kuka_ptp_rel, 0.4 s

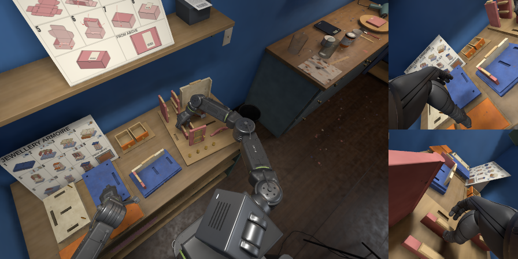R joints 82 36 -87 50 121 -72 -75, 626 -224 102, 0 0 -100, 15 99 0, 32, tips 12 17 104, 20 61 105, 5 61 105, -8 34 56, -18 33 50. L joints 129 75 -114 138 73 -75 66, 423 244 246, 0 0 -100, -100 0 0, 81, tips 13 10 103, 18 -89 104, 3 -90 105, -11 -90 102, -24 -88 86. Torso joints 727. Base. Camera 115 125 1069, 40 -34 -85, -60 -80 4

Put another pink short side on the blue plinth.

R: PTP_REL {A1 -2.44, A2 -1.35, A3 -0.77, A4 -2.71, A5 0.91, A6 1.78, A7 -3.01}
R: GRIP(18.6)
R: SET_thumb({thumb_x -0.2, thumb_y 4.7, thumb_z 0.0})
R: SET_index({index_x 0.0, index_y -5.3, index_z 0.0})
R: SET_middle({middle_x 0.0, middle_y -6.3, middle_z 0.0})
L: PTP_REL {A1 -0.31, A2 0.12, A3 -0.26, A4 0.20, A5 -0.56, A6 0.24, A7 0.22}
SET_torso({t1 2.8})
